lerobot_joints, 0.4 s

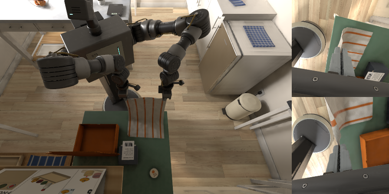R joints 128 -4 -107 125 -59 18 -22, 362 -15 244, 10 -6 -99, 86 -50 12, 2. L joints 122 29 -116 118 -65 15 56, 488 194 244, 9 -6 -99, 85 -51 11, 2. Torso joints 757. Base. Camera 750 -100 994, -39 24 -89, 51 86 0
{"right_j1.pos": 128.1, "right_j2.pos": -4.1, "right_j3.pos": -107.4, "right_j4.pos": 124.6, "right_j5.pos": -58.7, "right_j6.pos": 18.3, "right_j7.pos": -22.1, "right_grip.pos": 2, "left_j1.pos": 121.8, "left_j2.pos": 29.3, "left_j3.pos": -116.0, "left_j4.pos": 117.7, "left_j5.pos": -65.0, "left_j6.pos": 14.9, "left_j7.pos": 56.2, "left_grip.pos": 2, "t1.pos": 756.5, "forward.pos": 0.0, "left.pos": 0.0, "turn_left.pos": 0.0}

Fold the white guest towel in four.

{"right_j1.pos": 120.5, "right_j2.pos": -7.4, "right_j3.pos": -107.3, "right_j4.pos": 126.6, "right_j5.pos": -55.6, "right_j6.pos": 12.9, "right_j7.pos": -16.3, "right_grip.pos": 0, "left_j1.pos": 118.3, "left_j2.pos": 30.3, "left_j3.pos": -119.5, "left_j4.pos": 123.0, "left_j5.pos": -65.0, "left_j6.pos": 13.3, "left_j7.pos": 58.2, "left_grip.pos": 0, "t1.pos": 756.6, "forward.pos": 0.0, "left.pos": 0.0, "turn_left.pos": 0.0}
